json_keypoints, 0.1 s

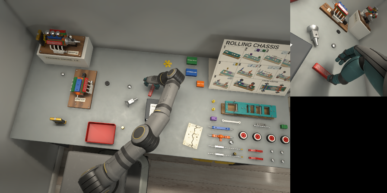R 552 -177 66, -1 -1 -100, 30 95 -2, 40, tips 13 13 105, 18 66 106, 3 66 105. Base. Camera 136 -186 1153, 31 3 -95, 11 -99 0
{"arm": {"points": [553.9, -175.5, 185.5, 543.3, -205.7, 66.1, 561.4, -148.3, 65.1], "thumb": [12.7, 12.9, 104.7], "index": [17.5, 65.7, 105.7], "middle": [3.5, 65.9, 105.2]}, "base": [0.0, 0.0, 0.000]}

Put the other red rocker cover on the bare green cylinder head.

{"arm": {"points": [553.2, -179.1, 159.5, 545.0, -208.4, 39.6, 560.7, -150.1, 39.5], "thumb": [12.7, 13.0, 104.7], "index": [17.6, 65.8, 105.7], "middle": [3.5, 65.7, 105.2]}, "base": [0.0, 0.2, 0.000]}
